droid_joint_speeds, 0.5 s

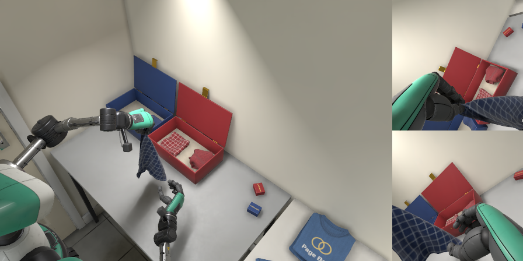R joints 31 53 -43 116 13 -13 124, 540 -58 170, 25 95 -17, 97 -26 0, 29, tips 15 25 124, 21 69 125, 4 69 125, -12 69 121, -28 71 109. L joints 100 24 -62 96 48 -100 30, 576 65 371, 22 33 -92, -93 34 -11, 0, tips 15 -42 125, 21 -52 126, 4 -50 125, -13 -47 122, -27 -49 110. Torso joints 227. Base. Camera 136 -615 1205, 50 47 -73, 68 -73 -1

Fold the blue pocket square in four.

[-0.06, -0.04, 0.05, 0.13, -0.18, -0.26, 0.12, 0.73, 0.000, -0.001, -0.001, 0.000, -0.004, 0.000, 0.000, -0.002, 0.000, 0.000, 0.000, 0.000, 0.000, 0.000, 0.000, 0.02, -0.04, -0.02, -0.05, -0.06, -0.09, 0.15, 1.00, 0.000, 0.000, 0.000, 0.000, 0.000, 0.000, 0.000, 0.000, 0.000, 0.000, 0.000, 0.000, 0.000, 0.000, 0.000, 0.000, 0.000, 0.000, 0.000]
